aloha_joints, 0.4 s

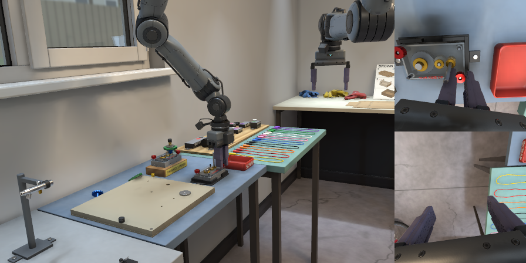R joints 16 -5 -17 81 -1 -98 19, 508 -95 1100, 0 0 -100, 0 100 0, 94. L joints 20 30 -63 59 -38 -35 -24, 342 254 848, 1 0 -100, 93 -36 1, 18. Torso joints 763. Base. Camera -828 -188 1239, 89 40 -21, 40 -91 -6
[0.345, 0.518, -1.105, 1.037, -0.663, -0.606, -0.418, 0.19, 0.283, -0.091, -0.296, 1.407, -0.015, -1.704, 0.324, 1.00, 0.763, 0.000, 0.000, 0.000]

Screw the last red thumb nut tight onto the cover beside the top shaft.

[0.259, 0.488, -0.926, 1.042, -0.654, -0.688, -0.112, 0.35, 0.284, -0.091, -0.295, 1.407, -0.015, -1.704, 0.323, 1.00, 0.763, 0.000, 0.000, 0.000]
